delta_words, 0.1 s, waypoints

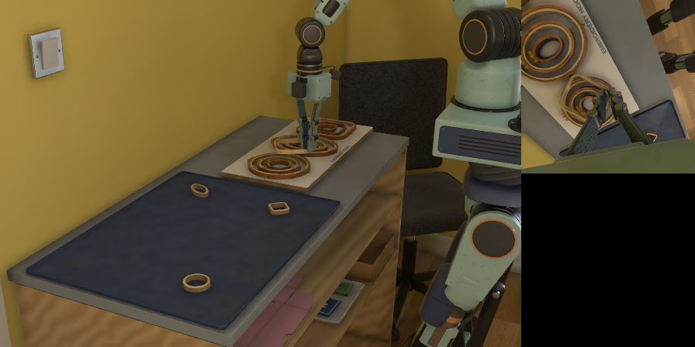R 121 606 1693, 1 100 -2, 75 -2 -66, 9. Base. Camera 693, 0 38 93, 100 0 0

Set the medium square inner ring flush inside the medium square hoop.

R right 10 away 29 tipaway 1 cw 3 close 9 B499500500
